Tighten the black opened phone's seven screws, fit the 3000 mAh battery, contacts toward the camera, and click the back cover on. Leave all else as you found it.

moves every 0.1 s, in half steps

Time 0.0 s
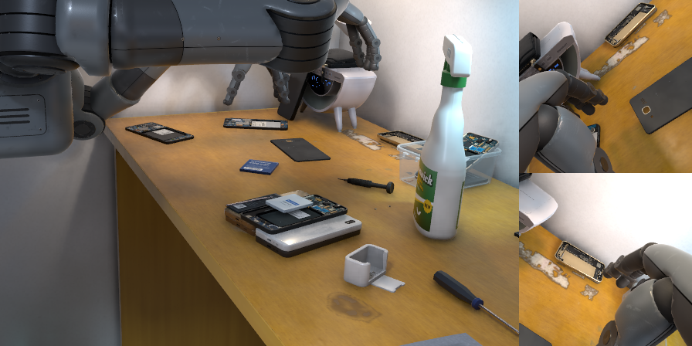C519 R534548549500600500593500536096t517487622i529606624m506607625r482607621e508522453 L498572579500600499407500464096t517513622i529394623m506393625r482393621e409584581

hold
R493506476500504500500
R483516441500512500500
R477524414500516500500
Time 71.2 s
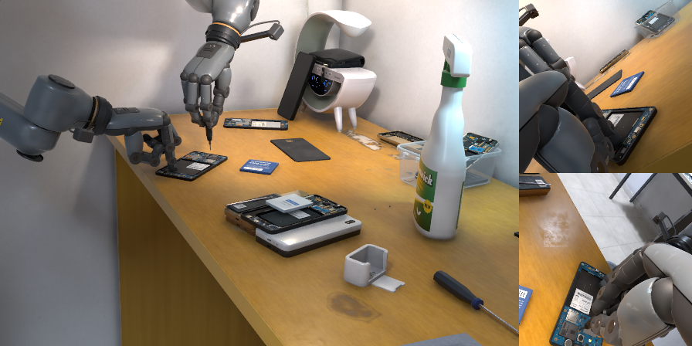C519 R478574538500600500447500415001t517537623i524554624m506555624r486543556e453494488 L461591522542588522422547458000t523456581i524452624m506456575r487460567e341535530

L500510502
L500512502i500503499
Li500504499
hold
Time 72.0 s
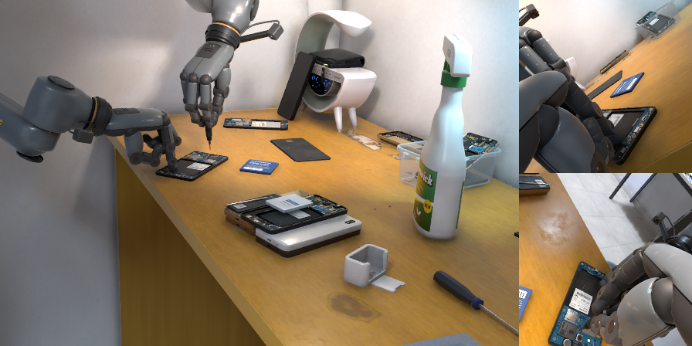C519 R478574538500600500447500415001t517537623i524554624m506555624r486543556e453494488 L461591522542588522423548458000t524456581i524452624m506456575r487460567e341535530

Li500505498
hold
hold
hold
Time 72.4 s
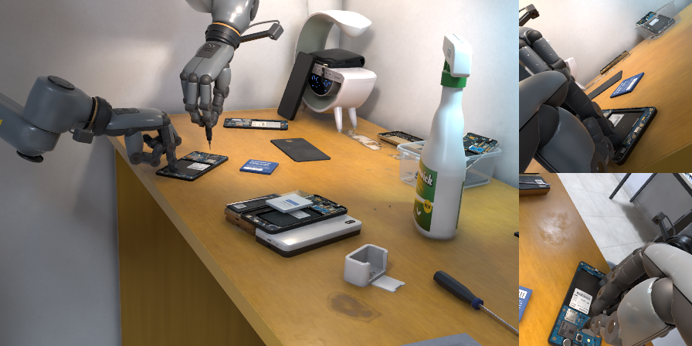C519 R478574538500600500447500415001t517537623i524554624m506555624r486543556e453494488 L461591522542588522423548458000t524456581i524452624m506456575r487460567e341535530

Li500506498
hold
hold
hold
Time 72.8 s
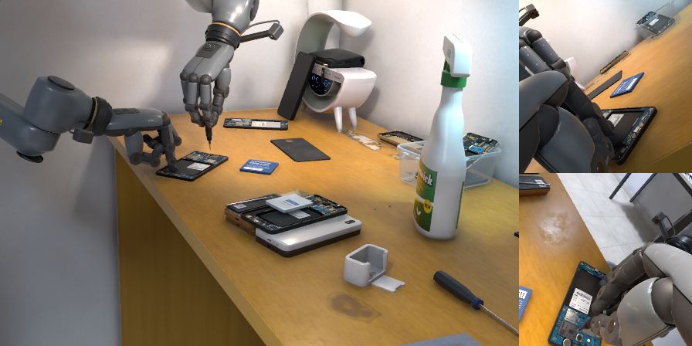C519 R478574538500600500447500415001t517537623i524554624m506555624r486543556e453494488 L461591522542588522423548458000t523456581i524452624m506456575r487460567e341535530

Li499506497
hold
Li499507497
Li500504498
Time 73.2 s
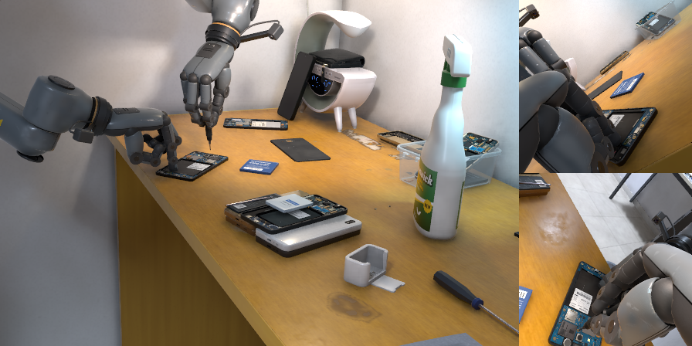C519 R478574538500600500447500415001t517537623i524554624m506555624r486543556e453494488 L461590522543588522423548458000t524456581i524452624m506456575r487460567e341535530

R500504500
R498506500 Li500505498
R497510497 Li500503499
R499510498
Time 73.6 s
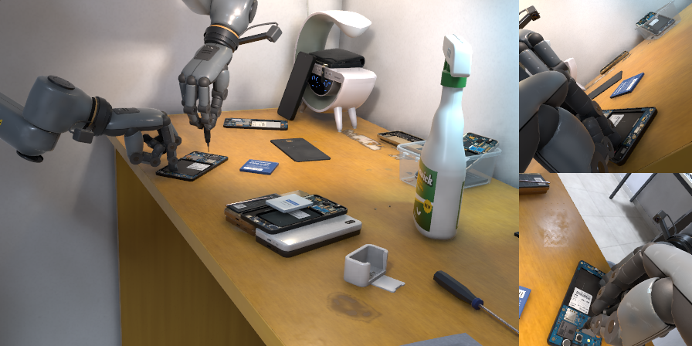C519 R477575538500600500447500415001t517537623i524554624m506555624r486543556e453495488 L461590522543588522423548458000t524456581i524452624m506456575r487460567e341535530

R499510498 Li500505498
R498508500
R498508500
R500506500 Li500506497
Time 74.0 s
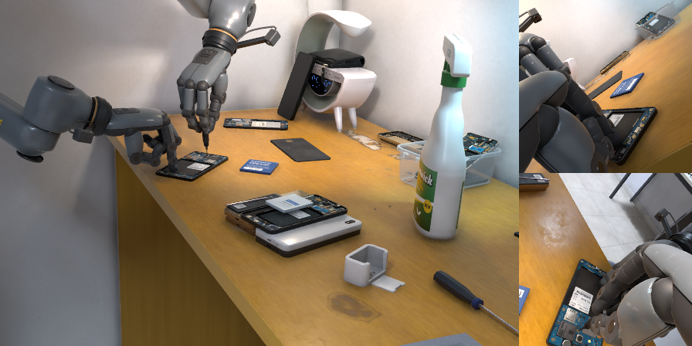C519 R476577537500600500447500415001t517537623i524554624m506555624r486543556e453495487 L461590522543588522423548458000t524456581i524452624m506456575r487460567e341535530

R500506500i500494498
R498506500
R498508500
R498508500 Li499511495
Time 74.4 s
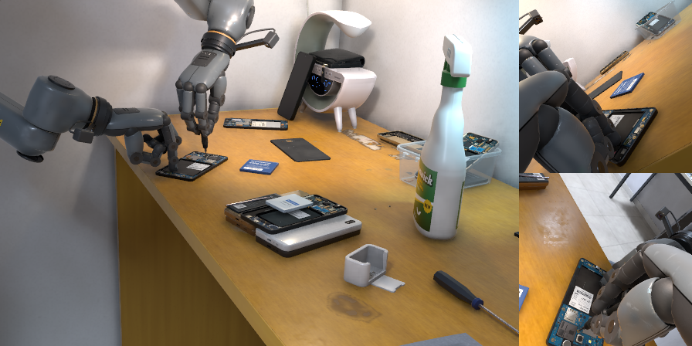C519 R476578537500600500447500415001t517537623i524554624m506555624r486543556e453496487 L461590522543588522423548458000t524456581i524452624m506456575r487460567e341535530

R502500500t502518493i500492497m500488494 Li499507497
R504500501 Li499513494
Li499510496
Li499510495
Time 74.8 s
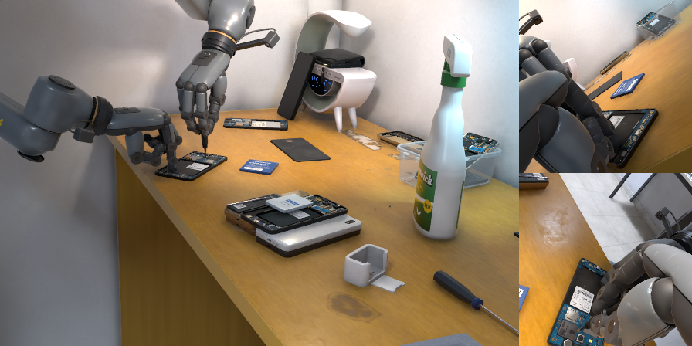C519 R476577537500600500447500415001t517537623i524554624m506555624r486543556e453496487 L462590522543588522423548458000t524456581i523455623m506456575r487460567e341535530

Li499512494
hold
hold
Li499511494
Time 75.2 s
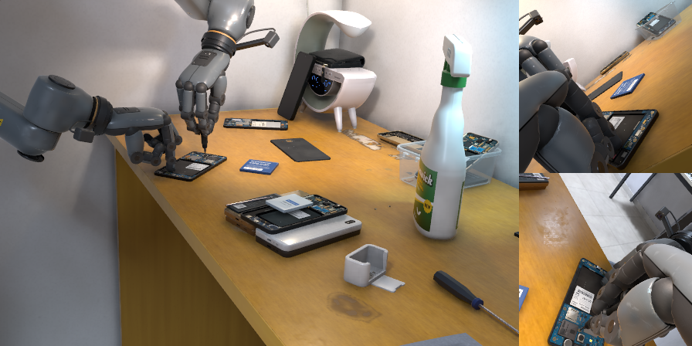C519 R476577537500600500447500415001t517537623i524554624m506555624r486543556e453496487 L462590522543588522423548458000t524456581i523457622m506456575r487460567e341535530

L495516503
hold
hold
Rt501520492
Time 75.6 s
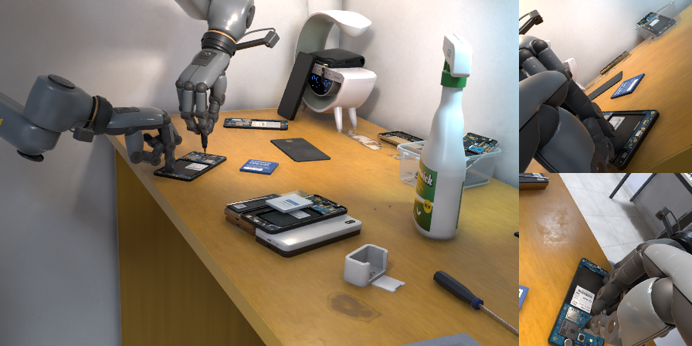C519 R476577537500600500447500415001t517537623i524554624m506555624r486543556e453496487 L461590522543588522423548458000t524456581i523459621m506456575r487460567e341535530

Rm500487493 L497514503
Ri500491496
Rt502519493
R500502500
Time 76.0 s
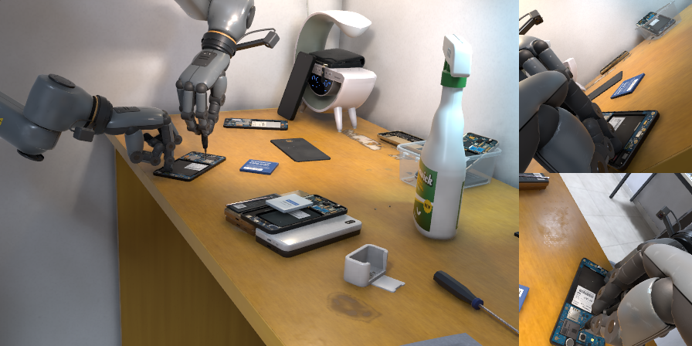C519 R476577537500600500447500415001t517537623i524554624m506555624r486543556e453496487 L461590522542588522423548458000t523456581i523461620m506456575r487460567e341535530

hold
Rt502518493i500493497m500488493
Rt501516494i500494498m500489494 L498516501
hold
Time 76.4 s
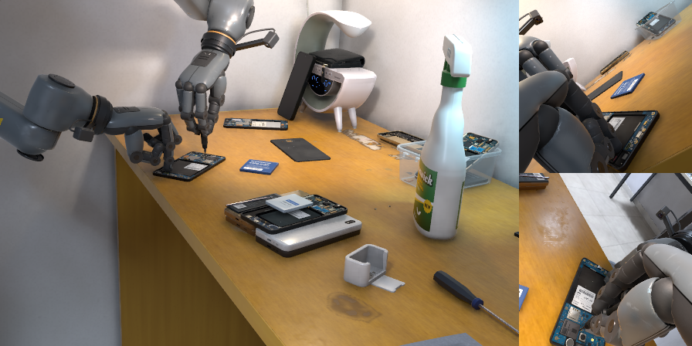C519 R476577537500600500447500415001t517537623i524554624m506555624r486543556e453496487 L461590522542588522423548458000t523456581i523461620m506456575r487460567e341535530

L498514501i500506497
hold
R502504500
R504504501 Li500505497
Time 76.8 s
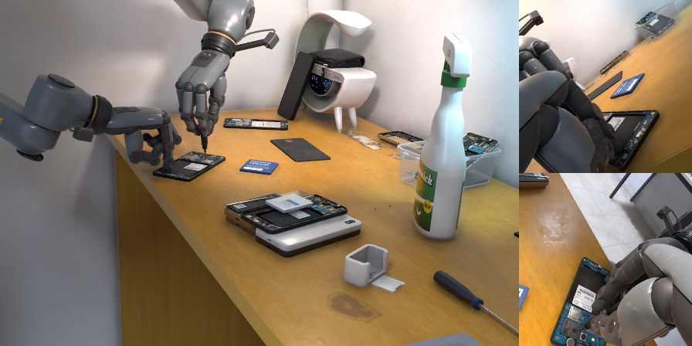C519 R476578537500600500447500415001t517537623i524554624m506555624r486543556e453496487 L461590522542588522422547458000t523457581i523461620m506456575r487460567e341535530

hold
Rt501518493i500492497 Li500505497
Rt501519493i500491497m500488494
Rt502522491i499490496m500486493 Li500504498
